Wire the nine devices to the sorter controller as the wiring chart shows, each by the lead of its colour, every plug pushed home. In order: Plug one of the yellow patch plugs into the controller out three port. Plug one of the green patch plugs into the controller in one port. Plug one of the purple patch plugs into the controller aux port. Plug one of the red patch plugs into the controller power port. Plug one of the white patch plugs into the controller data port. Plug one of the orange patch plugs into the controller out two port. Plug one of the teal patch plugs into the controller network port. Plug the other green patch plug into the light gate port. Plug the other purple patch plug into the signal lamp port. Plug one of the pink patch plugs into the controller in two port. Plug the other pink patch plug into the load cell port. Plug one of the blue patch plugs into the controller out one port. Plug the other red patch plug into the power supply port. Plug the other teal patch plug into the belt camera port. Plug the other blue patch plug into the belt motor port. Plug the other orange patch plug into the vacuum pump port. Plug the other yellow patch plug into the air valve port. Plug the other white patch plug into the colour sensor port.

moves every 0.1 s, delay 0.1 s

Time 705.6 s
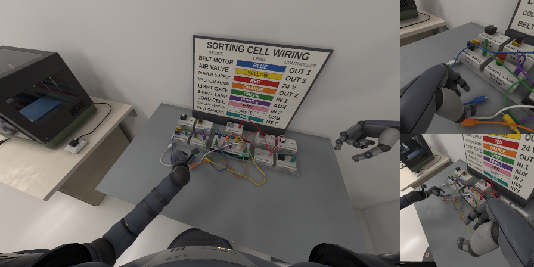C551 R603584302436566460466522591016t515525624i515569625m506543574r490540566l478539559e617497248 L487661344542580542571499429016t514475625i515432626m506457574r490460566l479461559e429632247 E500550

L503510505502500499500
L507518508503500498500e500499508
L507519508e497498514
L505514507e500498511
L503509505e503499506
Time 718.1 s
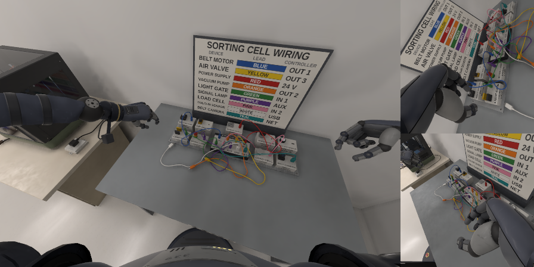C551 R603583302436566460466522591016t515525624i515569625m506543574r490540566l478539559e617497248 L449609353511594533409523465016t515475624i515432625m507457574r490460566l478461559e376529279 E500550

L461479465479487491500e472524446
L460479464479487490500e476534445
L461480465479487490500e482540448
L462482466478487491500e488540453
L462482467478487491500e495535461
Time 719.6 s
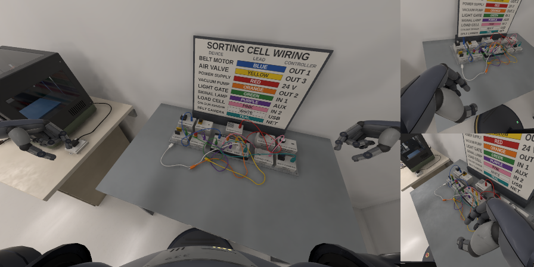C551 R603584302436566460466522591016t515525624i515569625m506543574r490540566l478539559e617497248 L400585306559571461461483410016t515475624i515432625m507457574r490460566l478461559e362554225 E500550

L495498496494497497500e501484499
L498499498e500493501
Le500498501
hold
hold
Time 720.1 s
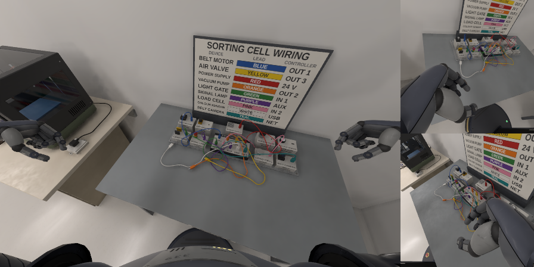C551 R603584302436566460466522591016t515525624i515569625m506543574r490540566l478539559e617497248 L398584305563565458464478410016t515475624i515432625m507457574r490460566l478461559e362547224 E500550

hold
R501501500
R504502500502502501500
R506504501504505502500e509509489
R508507501505507503500e512512485
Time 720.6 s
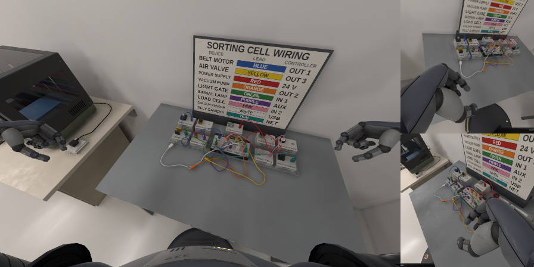C551 R604584302434566463468520592016t515525624i515569625m506543574r490540566l478539559e618497247 L398584305563565458464477410016t515475624i515432625m507457574r490460566l478461559e362547224 E500550

R510511501506508504500e514516484
R511514502507510505500e517520482
R510517504507511506500e518525480
R508521505507512507500e519530480
R505525507507513508500e519535482
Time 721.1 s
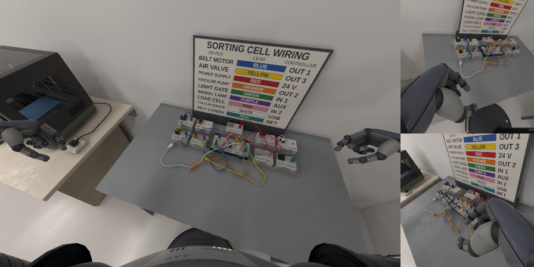C551 R609591305424562484484506599016t515525624i515569625m506543574r490540566l478539559e626507238 L398584305563565458464477410016t515475624i515432625m507457574r490460566l478461559e362547224 E500550

R500529510506512508500e519540484
R494534513506512509500e518546488
R487537517505511510500e515549494
R478538521503509510500e512551501
R468538525502507509500e509553508
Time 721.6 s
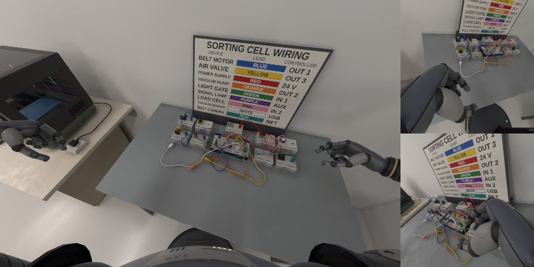C550 R605609313413548508506495600016t515525624i515569625m506543574r490540566l478539559e636531231 L398584305563565458464477410016t515475624i515432625m507457574r490460566l478461559e362547224 E500550

R457537529501504509500e505553518
R447535531500502508500e502552525
R439531531499499507500e496548532
R431524531498496505500e491541540
R425518529498493502500e487532546
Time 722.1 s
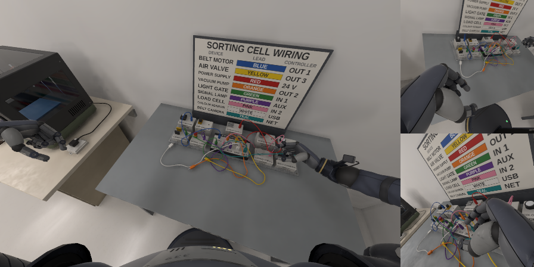C551 R577627330406533510509496599016t515525624i515569625m506543574r490540566l478539559e638560242 L398584305563565458464478410016t515475624i515432625m507457574r490460566l478461559e362547224 E500550

R422515524498491499500e483525549
R422509520499489496500e478517554
R425506515500488494500e475510553
R430504510501487492500e473502551
R437502505502487490500e471494549
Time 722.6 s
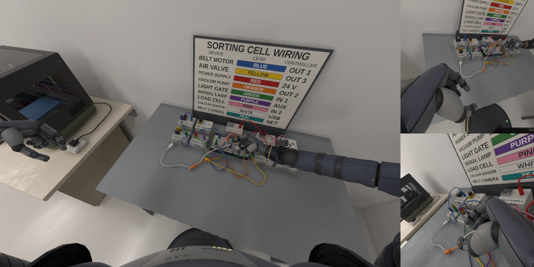C551 R535634341408538490489498599016t515525624i515569625m506543574r490540566l478539559e628573271 L398584305563565458464477410016t515475624i515432625m507457574r490460566l478461559e362547224 E500550

R445501502503487488500e470487546
R453502500503487486500e470483541
R461503499504489485500e470481536
R469502499505490486500
R477502499505490487500
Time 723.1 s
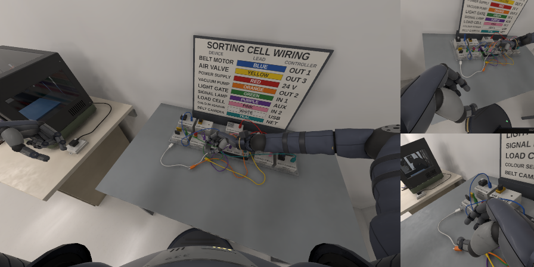C551 R509636341424560473465498594016t515525624i515569625m506543574r490540566l478539559e611566295 L398584305563565458464477410016t515475624i515432625m507457574r490460566l478461559e362547224 E500550

R484503500505492487500
R488502500504494489500
R492502500504495491500
R495501501503496492500
R497501501502497494500
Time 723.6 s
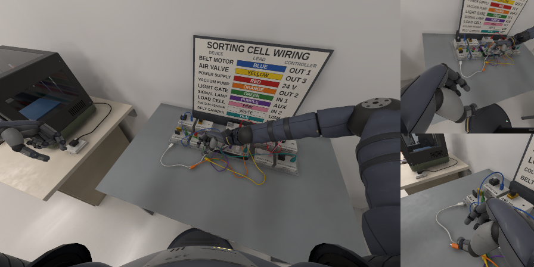C551 R502638341443576470453499588016t515525624i515569625m506543574r490540566l478539559e599556306 L398584305563565458464477410016t515475624i515432625m507457574r490460566l478461559e362547224 E500550

hold
hold
hold
hold
R500499500
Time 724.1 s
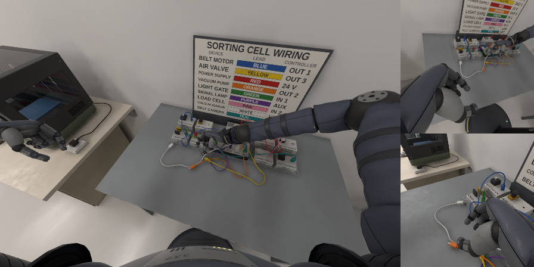C551 R501639341446579470451500587016t515525624i515569625m506543574r490540566l478539559e596553308 L398584305563565458464477410016t515475624i515432625m507457574r490460566l478461559e362547224 E500550

R500498500501500500500
R500501500
R499519499
R497537498
R494543496
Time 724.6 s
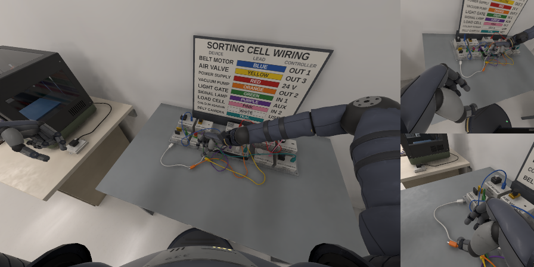C550 R501644341446579470451500587016t515525624i515569625m506543574r490540566l478539559e596556308 L398584305563565458464478410016t515475624i515432625m507457574r490460566l478461559e362547225 E500550

R493539496
R493532496
R494523496
R496512497
hold
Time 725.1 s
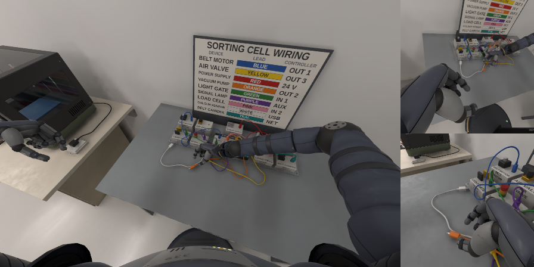C551 R497662339446579470451500587016t515525624i515569625m506543574r490540566l478539559e592574306 L398584305563565458464477410016t515475624i515432625m507457574r490460566l478461559e362547224 E500550

R501500501
hold
R499501499500500499500
R494508495503502494500
R490514492505504491500e503533485
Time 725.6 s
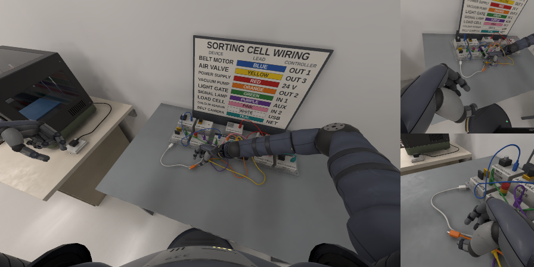C551 R497662339448580471451500587016t515525624i515569625m506543574r490540566l478539559e592576306 L398584305563565458464477410016t515475624i515432625m507457574r490460566l478461559e362547224 E500550

R492516493503504493500
R495513496
R496509498
R497506499
hold
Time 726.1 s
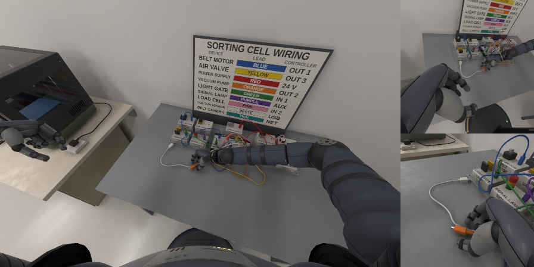C551 R493670336453585476455501589016t515525624i515569625m506543574r490540566l478539559e591587301 L398584305563565458464477410016t515475624i515432625m507457574r490460566l478461559e362547224 E500550

hold
Rt500503500i500497500
Rt500507499i500493499m500500497r500501498l501500498
Rt500506499r500500497
Rt500506499i500494499m500500497l501500497
Rt500505499i500494499m500500497r500500497
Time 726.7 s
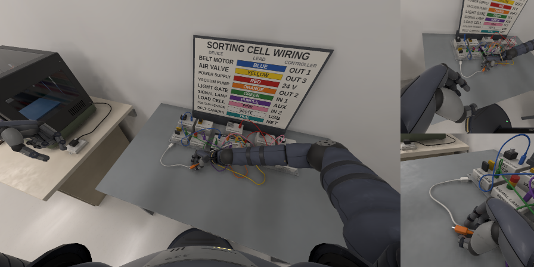C551 R493670336453585476455501589008t515530623i516564625m506543572r490541564l479539558e591588301 L398584305563565458464477410016t515475624i515432625m507457574r490460566l478461559e362547224 E500550

Rt500500501i500499501m500500503r500500503l500500502
Rt500500501i500499501
Rt500498501i500501500r500500503
Rt500506499i501493498m500501500r500500499l500500499
Rt501512497i502488496m500500497r500500497l500500497
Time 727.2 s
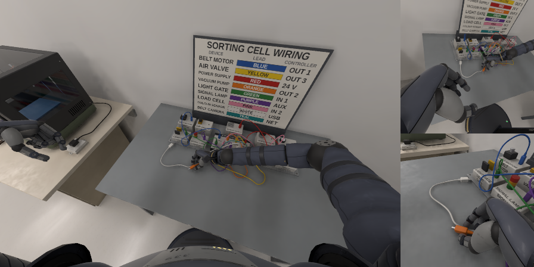C551 R493670336453585476455501589005t515532624i516560625m507543574r490540566l479539559e591588301 L398584305563565458464477410016t515475624i515432625m507457574r490460566l478461559e362547224 E500550

Rt501514496i502487496l501500497
Ri502488496m500500497r500500497l501501497
Rt501513496i502488496m500500497r500500497
Ri502487496m500500497l500500498
Rm500500497r500500497l500500498
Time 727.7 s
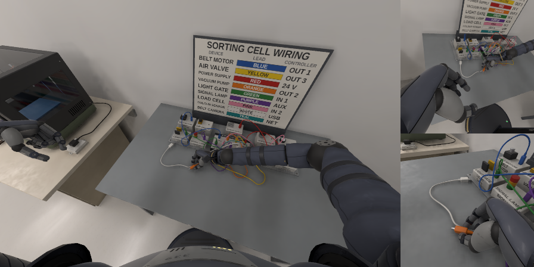C551 R493670336453585476455501589001t515534624i516557624m507544570r490540562l479540555e591588301 L398584305563565458464477410016t515475624i515432625m507457574r490460566l478461559e362547224 E500550

hold
R501497500t501515495i502486495m500500497r500501497l500501498
R502488500
R505477502
R513467504501499500500m500500497r500501498l500501499
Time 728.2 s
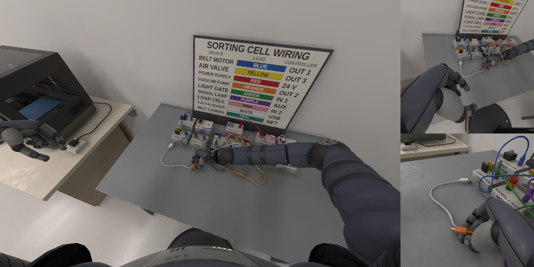C551 R494667336453585476455501589001t515534624i516557625m507544566r490541558l478541552e592586301 L398584305563565458464477410016t515475624i515432625m507457574r490460566l478461559e362547224 E500550

R522461506504496499500
R533460509511491496500
R540462511517487494500m500501499r499502499l500500499
R544466512519485494500
R546472512520484494500
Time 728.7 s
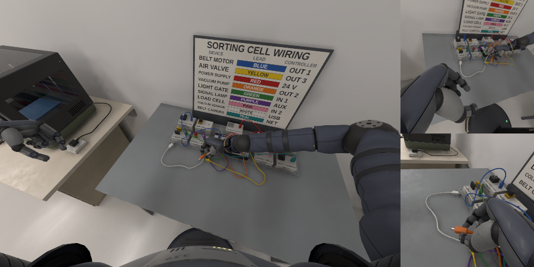C551 R508648341460591485445489583001t515535624i516557625m507544563r490542556l478542551e604566301 L398584305563565458464477410016t515475624i515432625m507457574r490460566l478461559e362547224 E500550

R547477512521484493500
R548481512520483493500
R549484513520484493500
R549486514520484493500
R550489513520484493500
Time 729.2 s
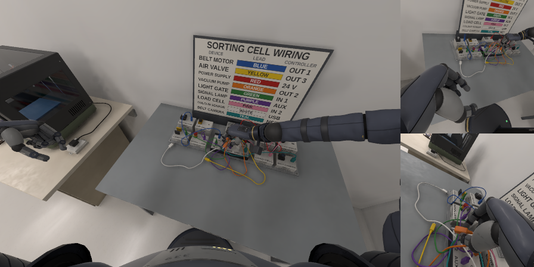C551 R535635348473595512421471554001t515535624i516557625m507545563r489543556l478542551e616548292 L398584305563565458464477410016t515475624i515432625m507457574r490460566l478461559e362547224 E500550

R551490514521484493500e519500477
R552492514521484493500e522512472
R553495514520484493500e519518474
R554498514520485493500e513518480 Le500501500
R554499515520485493500
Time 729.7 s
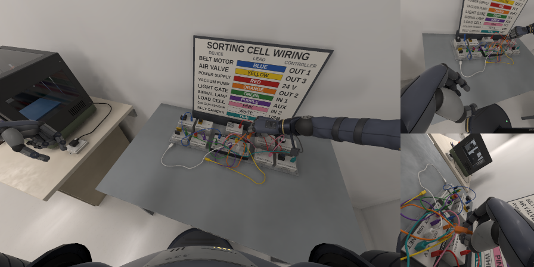C550 R563630357477588542406469514001t515535624i516557625m507545563r489543556l478542551e627549278 L398584305563565458464477410016t515475624i515432625m507457574r490460566l478461559e362547224 E500550

R554501515520484493500
R552505515520484494500
R550510514520484494500
R544517512519486494500
R529527509514490495500
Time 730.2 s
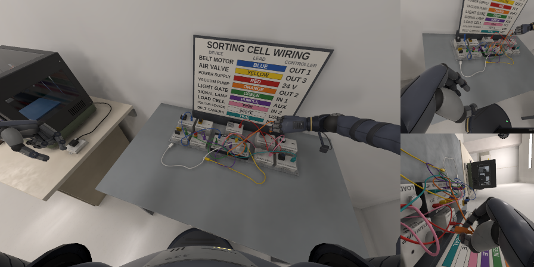C551 R593631365471570565405484475001t514535624i516557625m507545563r489543556l478542551e628558276 L398584305563565458464478410016t515475624i515432625m507457574r490460566l478461559e362547224 E500550

R514533505509494497500
R505531502504497498500
R502524500
R500512500
hold
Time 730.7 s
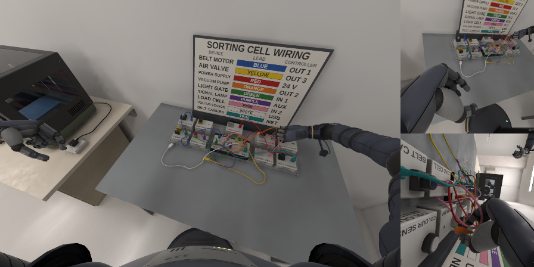C551 R601646368466561571408493462001t514535624i516557625m507545563r489543556l478542551e620572284 L398584305563565458464477410016t515475624i515432625m507457574r490460566l478461559e362547224 E500550

hold
R501503501497501502500
R501506501495501504500
R499506501496500504500
R499504501
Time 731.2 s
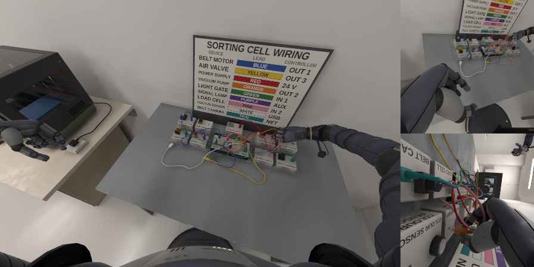C551 R601648368465563569408489463001t514535624i516557625m507545563r489543556l478542551e617575286 L398584305563565458464478410016t515475624i515432625m507457574r490460566l478461559e362547224 E500550

R500504500500500500500
R500504500
hold
hold
hold
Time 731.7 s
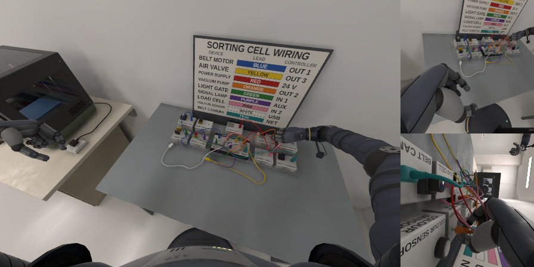C550 R601649368464563569408487463001t514535624i516557625m507545563r489543556l478542551e615577288 L398584305563565458464478410016t515475624i515432625m507457574r490460566l478461559e362547225 E500550

Rt504523491i504478490m500500501l501500501
R501502499t505530487i506472485
R502504499i506471485
R502506500m500500499
R502508501t506530486
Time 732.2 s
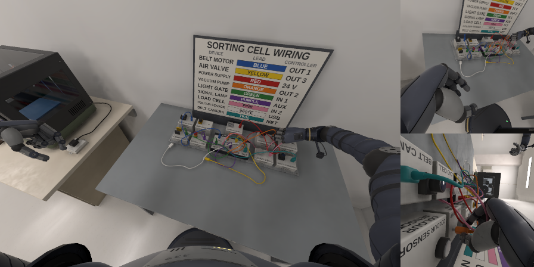C550 R601650368464563569408487463000t513536623i516557625m507545563r489543556l478542551e614578288 L398584305563565458464478410016t515475624i515432625m507457574r490460566l478461559e362547225 E500550

R503510502i506470484l500500499
R504511502
R504512501
R504509502
hold
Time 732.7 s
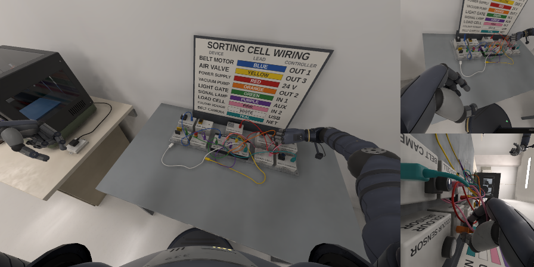C550 R602652369463563569408487463000t512538623i516559625m507545562r489543556l478542551e610582291 L398584305563565458464478410016t515475624i515432625m507457574r490460566l478461559e363547225 E500550

R502505501
R500501500
R500501500
hold
hold
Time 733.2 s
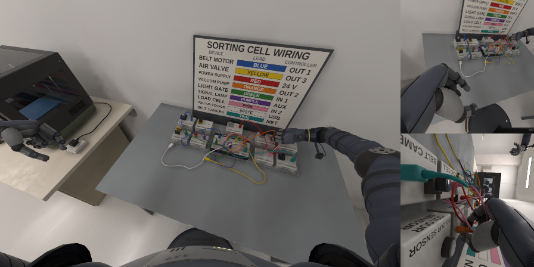C551 R601651368463563568408487463000t513537623i516558625m507545562r489543556l478542550e612580289 L398584305563565458464477410016t515475624i515432625m507457574r490460566l478461559e362547224 E500550

hold
R500502500t506528487i506469484
Rt504520492i504477490m500500502r500499502l500499501
Rt503504498i501494497m499499507r500499504l501499503
Rt502493501i499505500m499499510r501497507l501498507
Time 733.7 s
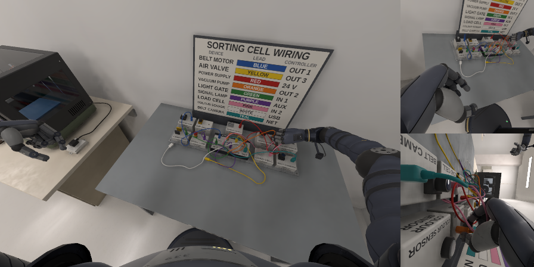C550 R601651368464563568408487463000t513537623i516558625m507545563r489543556l478541551e613580289 L398584305563565458464478410016t515475624i515432625m507457574r490460566l478461559e362547224 E500550

Rt502491501i499507500r500498508l501499505
Rt502491501i499508500m500500505
Rt501495501l500500502
Rt500499500i499504500m500500502r500500502
R500498499l500500502
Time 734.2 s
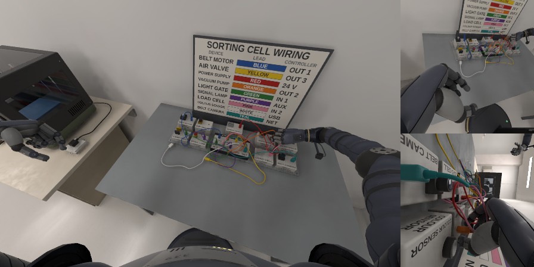C551 R601652368464563568408487463012t515527624i515566625m506544573r490540565l478540557e612580288 L398584305563565458464477410016t515475624i515432625m507457574r490460566l478461559e362547224 E500550

R503493495t500501500i500502501
R506486490i500501501
R510477484i500498500l501500501e526472482
R512470478t500497500i500500499
R512461476
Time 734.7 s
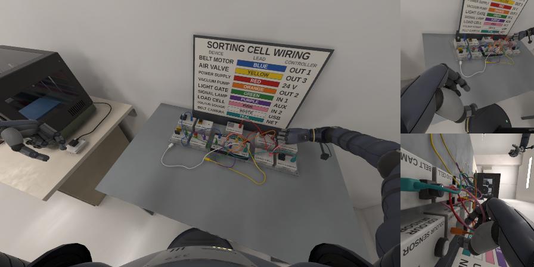C551 R603646364464563569408488463013t515528624i515568626m506544574r490540566l478540559e620572283 L398584305563565458464477410016t515475624i515432625m507457574r490460566l478461559e362547224 E500550

R511455478i500501500
R507456486
R503463494
R501478499
hold
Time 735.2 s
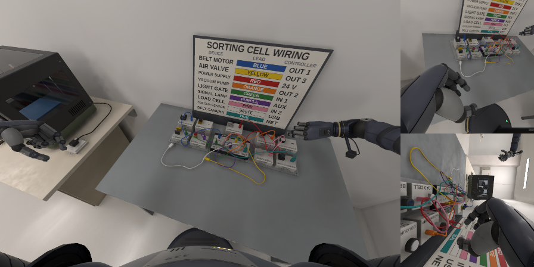C550 R608624355464563569408488463016t515525624i515568625m506544574r490540567l479539559e632557267 L398584305563565458464478410016t515475624i515432625m507457574r490460566l478461559e362547225 E500550

hold
hold
B500500499
B500500490
B500500474
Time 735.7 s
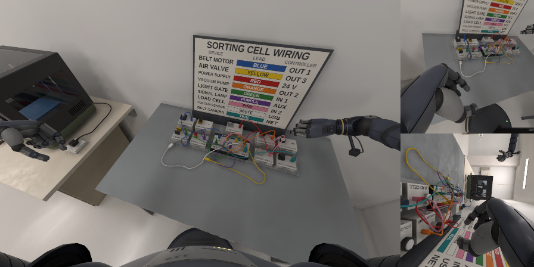C551 R608622355464563568408487463016t515525624i515568625m506544574r490540567l479539559e632557266 L398584305563565458464477410016t515475624i515432625m507457574r490460566l478461559e362547224 E500550

R502500499 L501500501 B500500457
R503500499500500501500 B500500444
L503499501 B500500438
B500500438
B500500444
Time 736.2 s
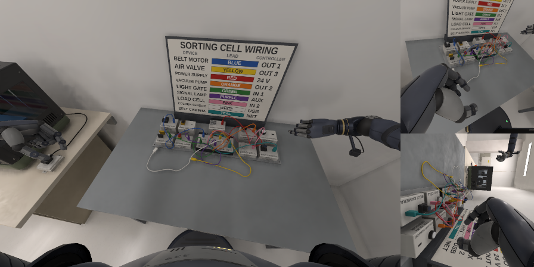C551 R609622355464563568408487463016t515525624i515568625m506544574r490540567l479539559e632557266 L398584305563565458464477410016t515475624i515432625m507457574r490460566l478461559e362547224 E500550

B500500455
B500500472
L499500499 B500500489
R498500501 L498500498
hold
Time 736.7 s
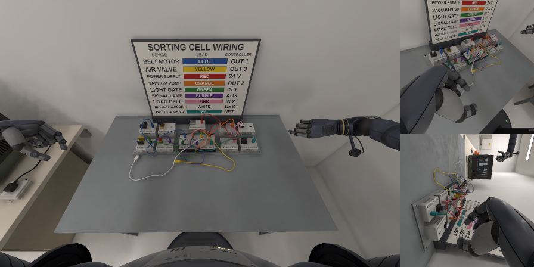C551 R608622355463563568408487463016t515525624i515568625m506544574r490540567l479539559e632557266 L398584305563565458464477410016t515475624i515432625m507457574r490460566l478461559e362547225 E500550

hold
hold
hold
R489500499493507505500
R476500498486515509500
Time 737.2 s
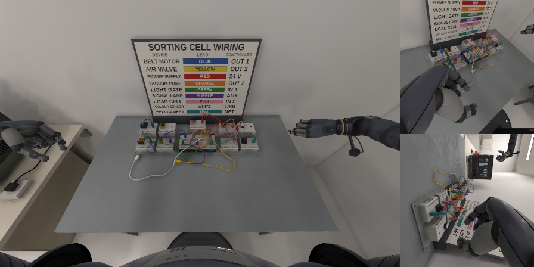C551 R608622355463563568408487463016t515525624i515568625m506544574r490540567l479539559e632557267 L398584305563565458464477410016t515475624i515432625m507457574r490460566l478461559e362547224 E500550

R468501497483517510500
R464502496483517511500
R461504496483518511500
R459506496483518511500
R457507496483517511500
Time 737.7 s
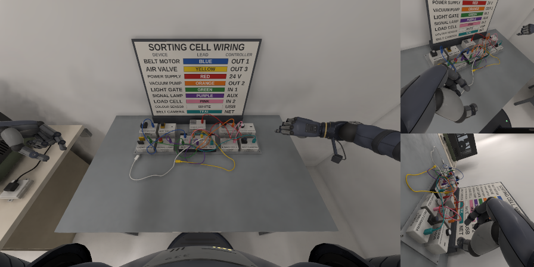C551 R591624353470576557407463501016t515525624i515568625m506544574r490540567l479539559e635556261 L398584305563565458464477410016t515475624i515432625m507457574r490460566l478461559e362547224 E500550

R455508496483517511500
R453508496483517511500
R452509496483517511500
R452510496484518511500
R451510495484518510500
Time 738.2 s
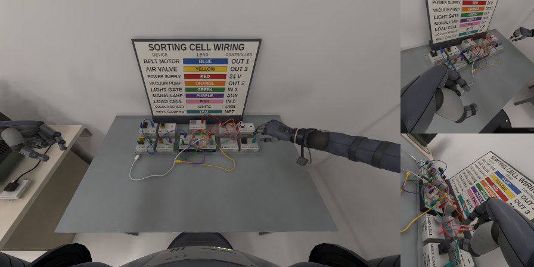C551 R566629351469586540424452544016t515525624i515568625m506544574r490540567l479539559e633558264 L398584305563565458464477410016t515475624i515432625m507457574r490460566l478461559e362547224 E500550

R451511495484517510500
R452512495484516510500
R451513495484517510500
R450513496484518511500
R448515496483518511500
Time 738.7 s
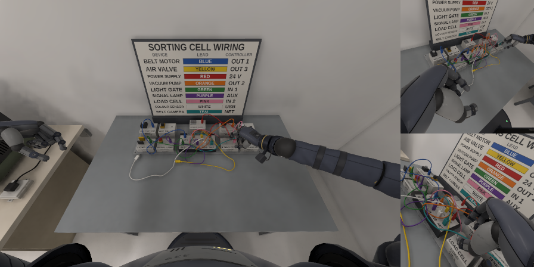C551 R538636348462589523454460579016t515525624i515568625m506544574r490540567l479539559e626579269 L398584305563565458464477410016t515475624i515432625m507457574r490460566l478461559e362547224 E500550

R446516496483518511500e461549512
R445517496484518510500e455547511
R444519496484517510500e450545509
R444522495484516510500e445542505
R445524494485515509500e443538502
